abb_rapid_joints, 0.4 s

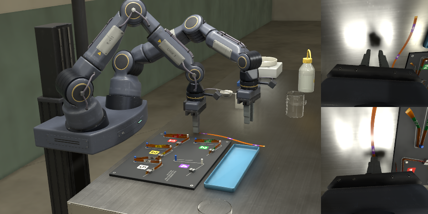R joints -56 60 -37 95 20 45 14, 437 29 864, 0 0 -100, 3 -100 0, 0. L joints 0 62 24 58 -43 73 21, 620 104 900, 0 -1 -100, -16 -99 0, 24. Torso joints 517. Base. Camera 1001 -1479 1454, -41 86 -29, 91 41 -4
T_ROB_R: MoveAbsJ [-55.7,59.8,-36.5,94.9,20.4,44.8,14.3], vmax, fine, tool0;
T_ROB_R: g_MoveTo 0.0;
T_ROB_L: MoveAbsJ [-0.1,62.1,24.3,58.3,-43.1,72.5,21.1], vmax, fine, tool0;
T_ROB_L: g_MoveTo 23.7;
Set_torso [516.8];
Set_base [0.0,0.0,0.0];

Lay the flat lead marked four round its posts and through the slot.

T_ROB_R: MoveAbsJ [-61.8,60.5,-36.7,97.2,22.8,44.2,22.4], vmax, fine, tool0;
T_ROB_L: MoveAbsJ [-8.0,68.9,24.8,50.9,-43.6,74.9,25.1], vmax, fine, tool0;
Set_base [0.1,-0.1,0.0];
